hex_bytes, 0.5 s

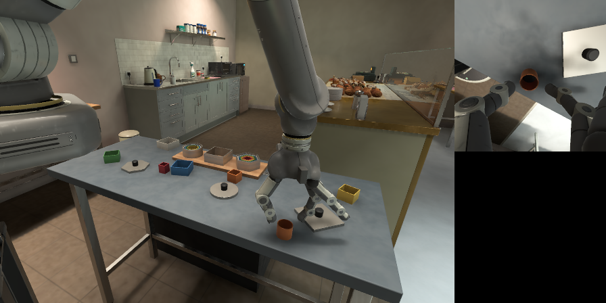R 149 356 471, 0 100 -1, 100 0 6, 52, tips 0 -39 176, 30 125 157, 0 37 179, -30 125 157. Base. Camera 1271, 0 38 93, 100 0 0

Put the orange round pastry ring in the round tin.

8047FE87A80881C800B418008248008007CE8328007B17F38007BC845800800800
